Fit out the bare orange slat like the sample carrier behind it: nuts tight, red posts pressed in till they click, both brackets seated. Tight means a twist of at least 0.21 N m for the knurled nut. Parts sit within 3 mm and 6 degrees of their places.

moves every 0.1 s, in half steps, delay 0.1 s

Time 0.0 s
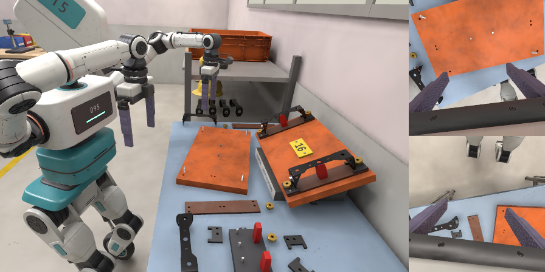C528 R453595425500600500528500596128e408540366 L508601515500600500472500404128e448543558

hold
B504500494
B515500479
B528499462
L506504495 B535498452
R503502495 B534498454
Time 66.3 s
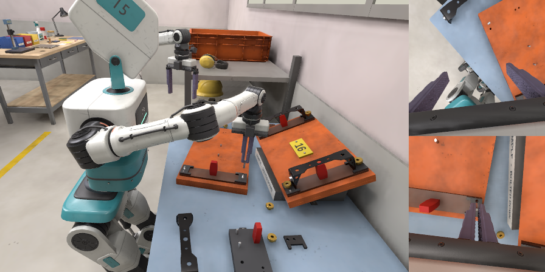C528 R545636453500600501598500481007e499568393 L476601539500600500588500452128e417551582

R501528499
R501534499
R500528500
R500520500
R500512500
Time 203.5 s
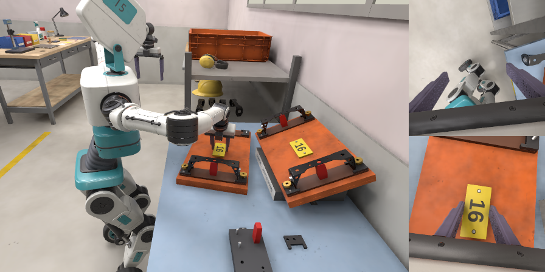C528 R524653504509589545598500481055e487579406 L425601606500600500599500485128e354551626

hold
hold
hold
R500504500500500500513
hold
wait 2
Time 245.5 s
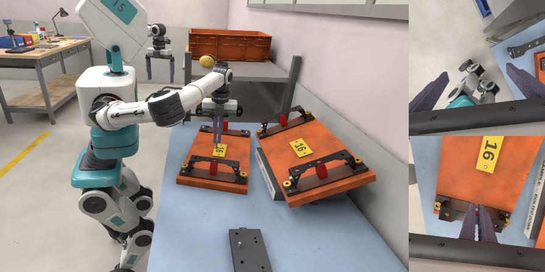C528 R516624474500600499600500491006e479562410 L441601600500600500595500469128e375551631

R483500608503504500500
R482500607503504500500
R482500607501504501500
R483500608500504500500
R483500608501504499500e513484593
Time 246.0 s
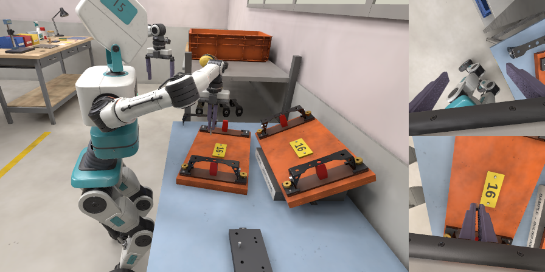C528 R511624504499600499599501487006e487558434 L441601600500600500595500469128e375551631

R482500607501504499500
R482500607501504499500
R483504608
R485508607501502499500
R484518602501504499500
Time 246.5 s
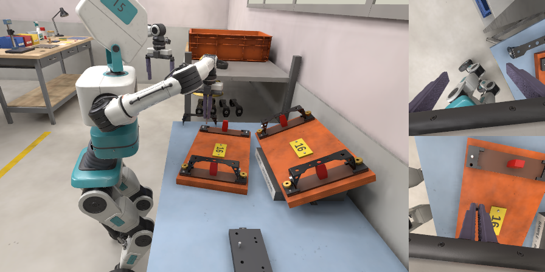C528 R506625534499600499599501484006e487558462 L441601600500600500595500469128e375551631

R484528597
R488538577501502499500
R493546552
R500538527
R501524510
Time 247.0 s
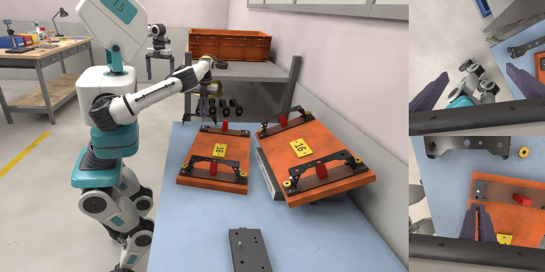C528 R503634552500600499598500482006e484565480 L441601600500600500595500469128e375551631

R501512501
R500506500
R500502500500502500500
hold
hold
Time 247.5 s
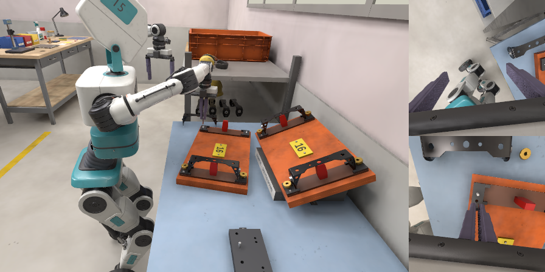C528 R503636552500600500598500481006e485566480 L441601600500600500595500469128e375551631

R499508499
R499518499
R500526497
R501530499
R500528500
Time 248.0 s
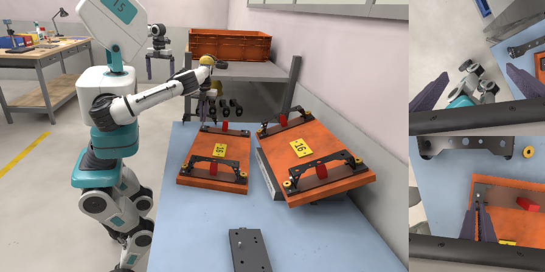C528 R503641552500600500598500481006e485568479 L441601600500600500595500469128e375551631

R499520501
R500512500
R500508500
hold
hold
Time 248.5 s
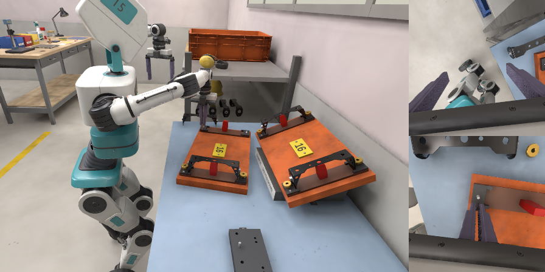C528 R503645552500600500598500481006e486570479 L441601600500600500595500469128e375551631

hold
R500504500
R500508500
R500516500
R500522500
R500522500
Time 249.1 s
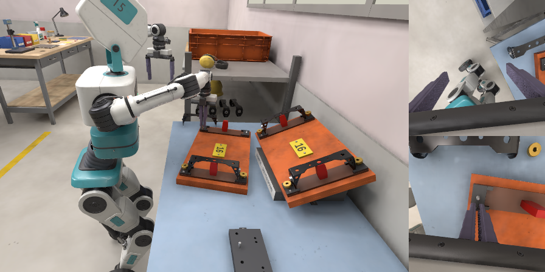C528 R503648552500600500598500481006e486572479 L441601600500600500595500469128e375551631

R500518500
R500514500
R500508500
R500504500
hold
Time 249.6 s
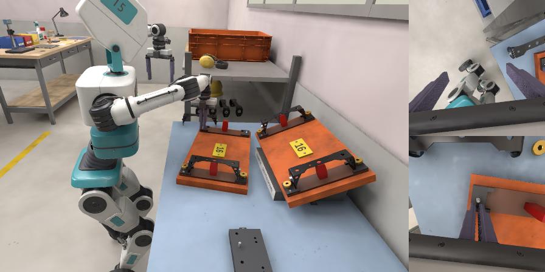C528 R503651552500600500598500481006e487573480 L441601600500600500595500469128e375551631

hold
R500500500500500500513
hold
hold
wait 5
R500488500
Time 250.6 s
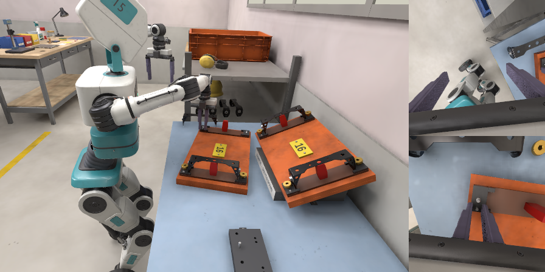C528 R503651552500600500598500481019e487573480 L441601600500600500595500469128e375551631

R499474499500500500508
R501452492
R503436482500502500500e496460477
R507430454500506500500e501452453
R512436428500506500500e509456428
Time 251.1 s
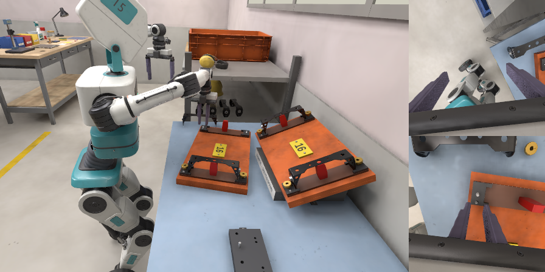C528 R504640549500600500598500480027e486565474 L441601600500600500595500469128e375551631

R514452410500506500500e511464410
R515470399499508501500e509474404
R516484395499508501500
R516492395499508501500
R517496392499510501500
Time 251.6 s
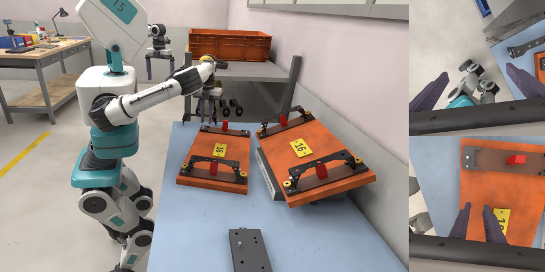C528 R508630523501600501596499473027e488558447 L441601600500600500595500469128e375551631

R517500392499510501500
R518500393499510501500
R516500395499510501500e479504412
R515500393499510501500e473506415
R515500393499510501500e470512417
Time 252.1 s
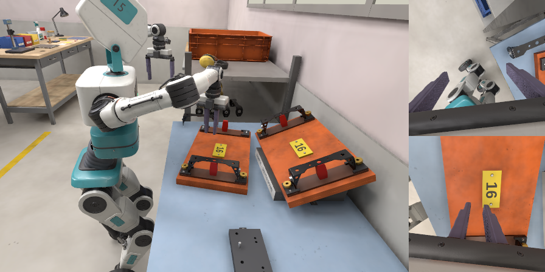C528 R512630493500600501593500464027e483560420 L441601600500600500595500469128e375551631

R518500393499510501500e467516423
R518502393499510501500e463516428
R516500395499510501500
R515500393497510500500
R517500392497510500500
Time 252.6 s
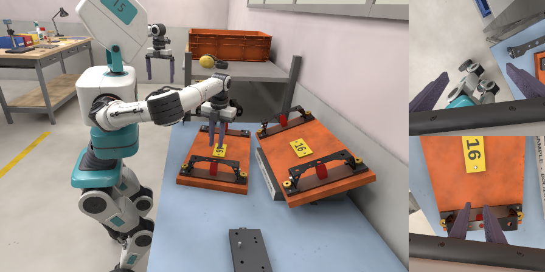C528 R517630464500600501589501455027e473565400 L441601600500600500595500469128e375551631

R516500395500510500500
R516500395500510500500
R518500393497512500500e463520461
R518500393497510500500e468514470
R516500395497510500500e468514472
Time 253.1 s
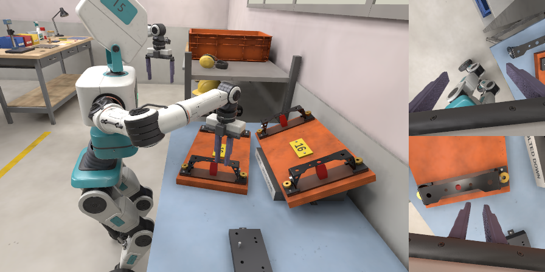C528 R522630434500600501584500446027e462572387 L441601600500600500595500469128e375551631

R516500395499510501500
R518500393500510500500
R516502395499510499500
R515502393497508500500
R518502393497508500500
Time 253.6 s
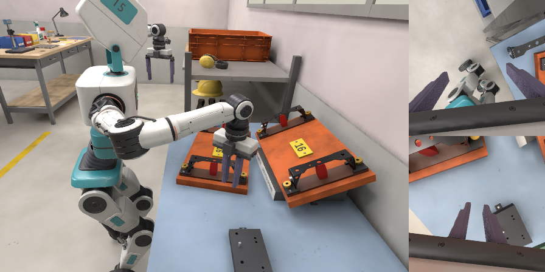C528 R526630405500600501579501439027e456577382 L441601600500600500595500469128e375551631

R518508396497508500500
R516520398499508499500
R516528403499506499500e505500503
R513538424497504500500
R512542450497504500500
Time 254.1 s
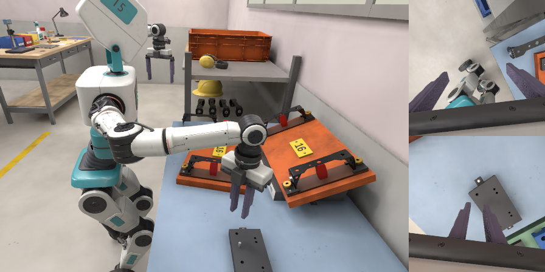C528 R530635377499600501575501434027e457578383 L441601600500600500595500469128e375551631

R506538473
R505526490499502499500
R501512499
R500504500
hold
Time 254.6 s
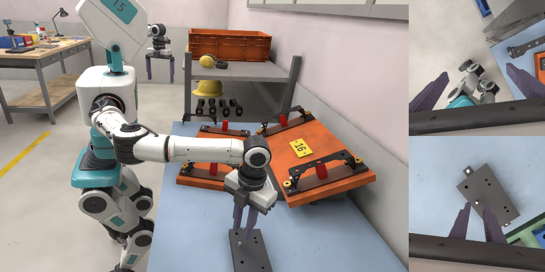C528 R531642372499600500573501432027e458580383 L441601600500600500595500469128e375551631

hold
R501500501
hold
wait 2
R500510500
R499522499
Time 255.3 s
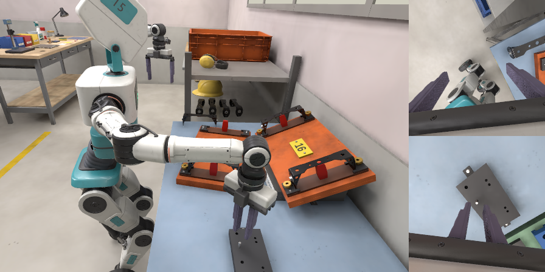C528 R532643372500600500573500432027e458580383 L441601600500600500595500469128e375551631

R499540499
R500550500
R500542500
R500528500
R500514500
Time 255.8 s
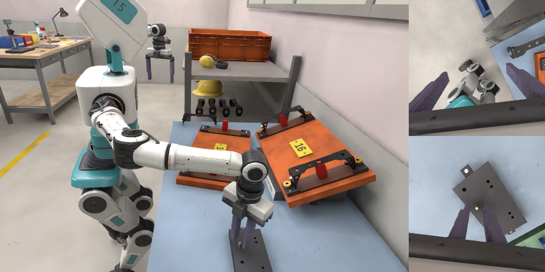C528 R531653372499600500573500432027e457583382 L441601600500600500595500469128e375551631

hold
hold
R500500500500500500473
hold
hold
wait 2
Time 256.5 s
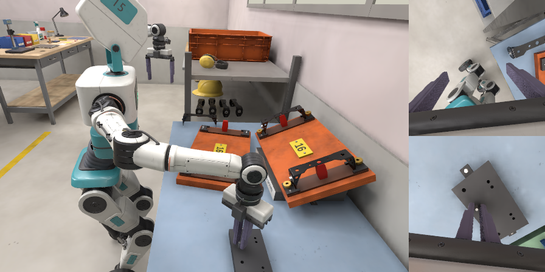C528 R531654372499600500573500432007e457583382 L441601600500600500595500469128e375551631

hold
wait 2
R500494500
R500490500
R500482500
R500470500
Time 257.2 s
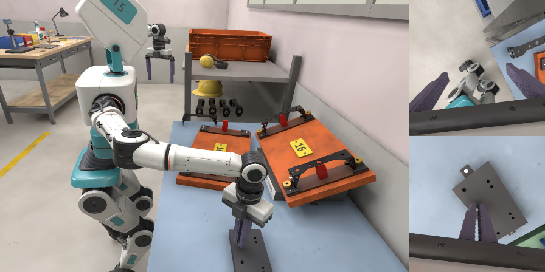C528 R531652372500600500573500432006e457582382 L441601600500600500595500469128e375551631

R500446500
R500422500
R500406500500502500500
R500400503e510462515
R502398506499504501500
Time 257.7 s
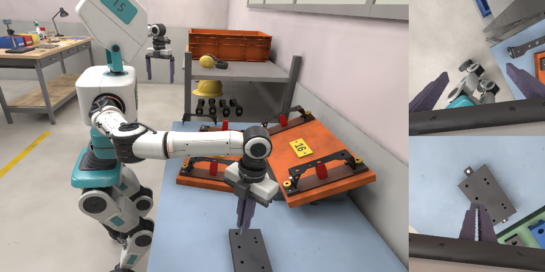C528 R531630372500600501573500431006e458576384 L441601600500600500595500469128e375551631

R504396510499504501500
R506400516499504501500
R510404523
R514412541500502500500
R522426558500504500500
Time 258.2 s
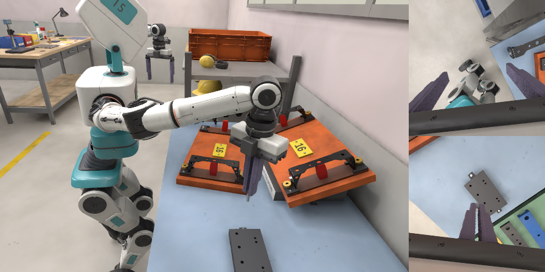C528 R534603378500600500571500429006e466564394 L441601600500600500595500469128e375551631

R529454576
R532482584499502501500
R529500576
R524506564501502499500
R516508542
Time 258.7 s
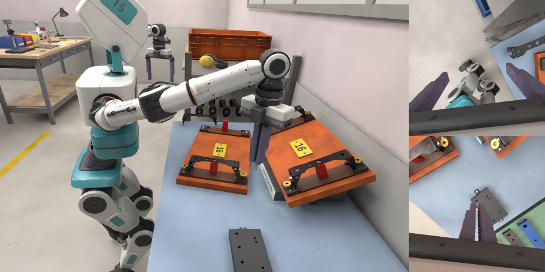C528 R541598398500600499569500427006e473560403 L441601600500600500595500469128e375551631

R509508522
R504508507
R501504501
hold
hold
B500500503
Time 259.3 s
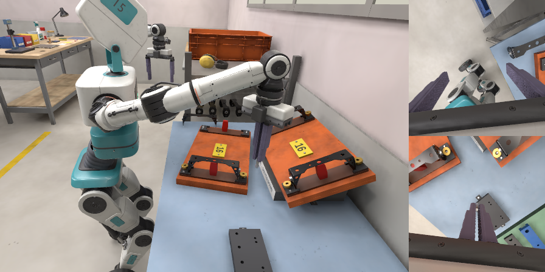C528 R542599401500600500569500427006e473560403 L441601600500600500595500469128e375551631

B500500512
B500500524
R500500503 L499500501 B500500536
R501500504 B500500546
L499500501 B500500556
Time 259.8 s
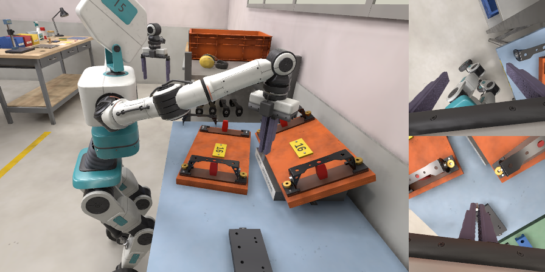C528 R553599418500600500576500435006e483560413 L431601604500600500598500479128e362551628

B500500564
R501498501 B500500570
B500500574
B500500575
R500500500 B500500575
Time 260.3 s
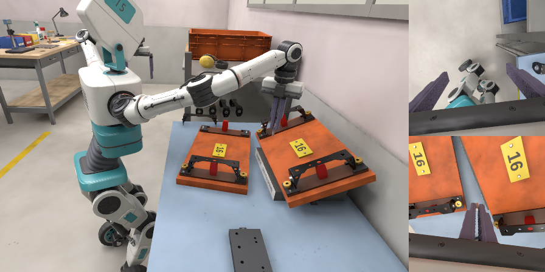C528 R570599464500600500591500457006e505560441 L403601611500600500600500506128e330551616

B500500573
B500500569
B500500562
B500500554
B500500544
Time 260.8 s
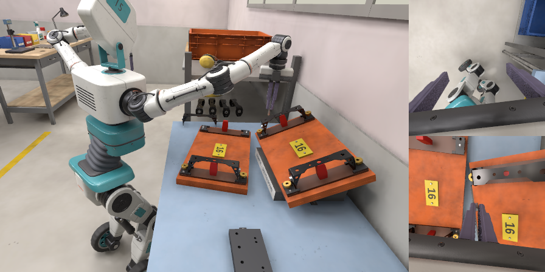C528 R575599510500600500598500481006e517560471 L376601610500600500595500531128e304551596

R500500497 B500500533
B500500521
R500500497 B500500509
R500500497 L503500500
hold
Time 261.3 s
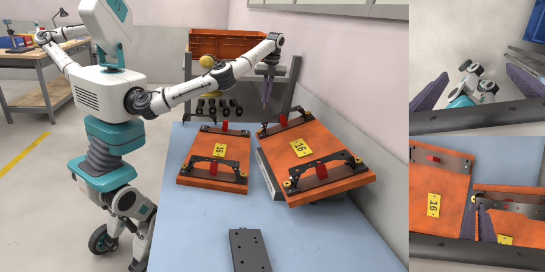C528 R574599522500600500599500488006e520560479 L369601609500600500593500538128e298551590

hold
R500500500
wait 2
R498506507
R493514517
R490526531500502500500
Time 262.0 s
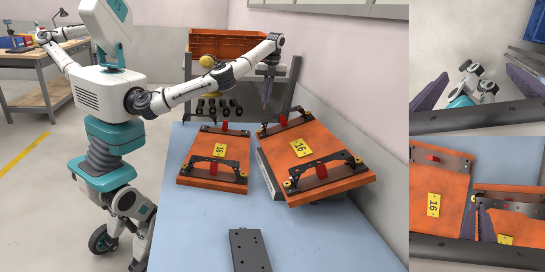C528 R574600523500600500599500488006e520561479 L369601609500600500593500537128e298551590

R485536543
R479548558500502500500
R476558569501504501500
R476564569501504501500
R477566568501504499500
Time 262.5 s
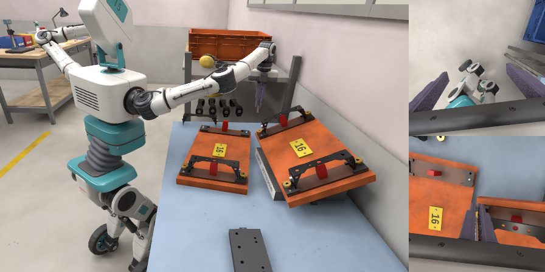C528 R568612537500600500599500486006e521566484 L369601609500600500593500537128e298551590

R479572558501504499500
R483574547500504500500
R489568533501504501500
R493558519
R497540508
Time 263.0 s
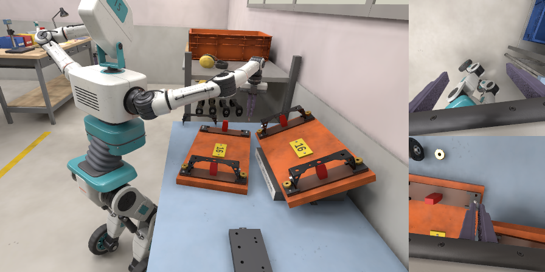C528 R564632551500600499598500482006e523573489 L369601609500600500593500537128e298551590

R500522503
R500510500
hold
hold
hold
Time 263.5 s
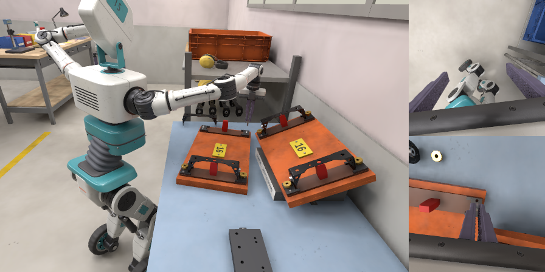C528 R564636551500600500598500482006e523574488 L369601609500600500593500537128e298551590

hold
R500508500
R501518501
R501528501499502499500
R500532500
R500528500
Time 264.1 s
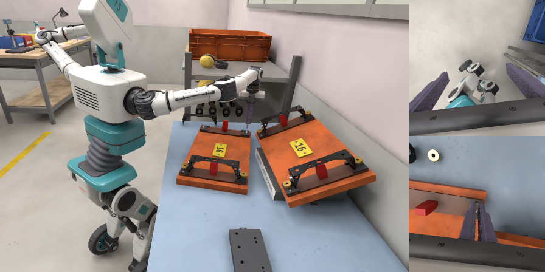C528 R564642551500600499598500481006e524576488 L369601609500600500593500537128e298551590

R500520500
R500512500
R500506500
hold
R500502500
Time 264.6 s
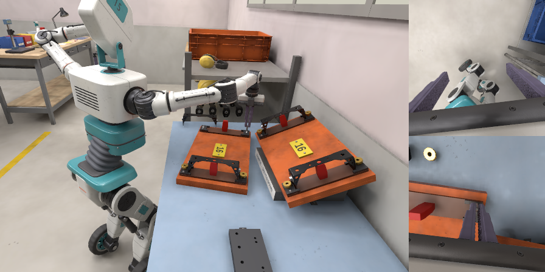C528 R564645551500600500598500481006e524578488 L369601609500600500593500537128e298551590

hold
hold
R500502500
R500508500
R500516500
R501522499e500500500
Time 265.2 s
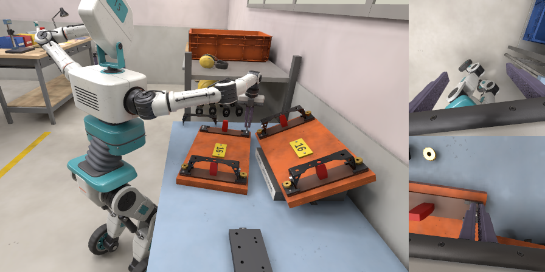C528 R564646551500600500598499481006e524578488 L369601609500600500593500537128e298551590

R500524500
R500518500
R500514500
R500508500
R500506500
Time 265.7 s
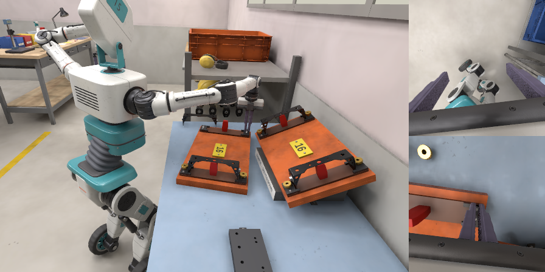C528 R564651551500600500598500481006e524579488 L369601609500600500593500537128e298551590

hold
hold
R500502500500500500513
hold
hold
hold
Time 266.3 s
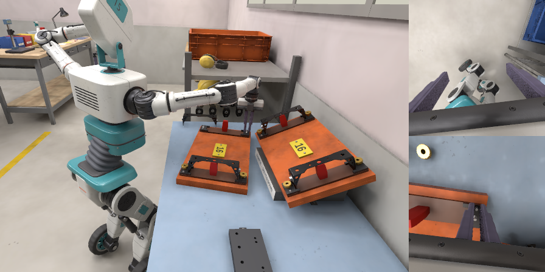C528 R564651551500600500598500481019e524579488 L369601609500600500593500537128e298551590

R499502501
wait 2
R499490501
R499474501500498500527
R496448498500494500500
R492428494499490501500
R478414484496484501500
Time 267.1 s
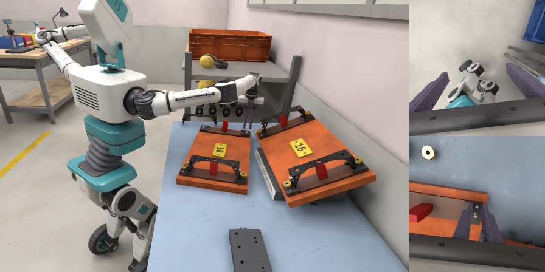C528 R563643551500600500599500484023e524575487 L369601609500600500593500537128e298551590

R459412475493480501500
R440422462493476501500
R425440454493474501500
R417460448493474501500
R411474445490472501500e494490442
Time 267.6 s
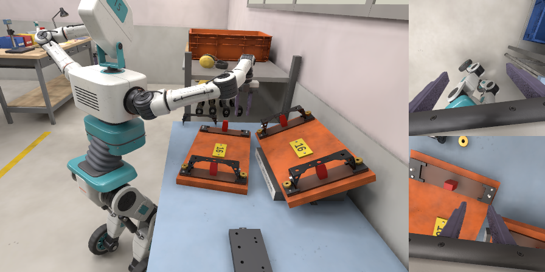C528 R548623542501600494600499505046e522569474 L369601609500600500593500537128e298551590

R407486443490470501500
R404496443490470501500
R406500442491470502500
R406500442493472501500
R404502443492472499500
